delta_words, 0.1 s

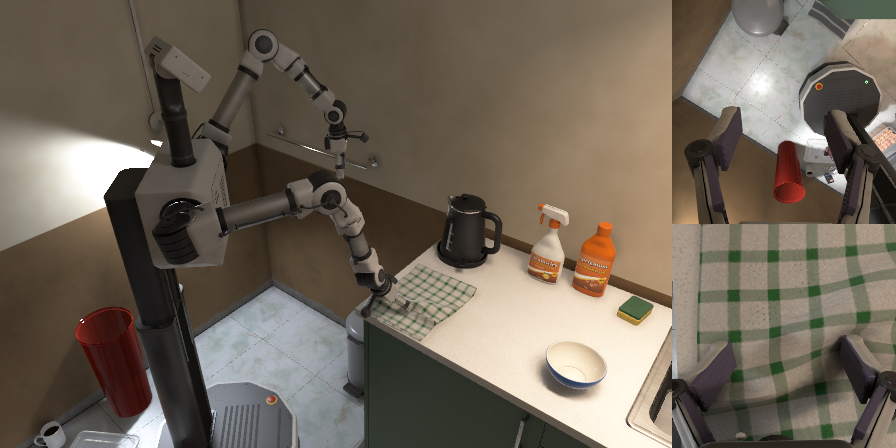R 159 1117 1293, 42 82 40, 71 -2 -71, 90. L -10 840 1685, 6 100 -1, -8 -1 -100, 70. Camera 1128, -2 53 85, 100 3 0

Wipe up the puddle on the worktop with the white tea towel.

R left 22 down 5 near 13 ccw 6 tipleft 1 close 2 L right 42 down 23 near 38 tipnear 1 cw 4 tipright 3
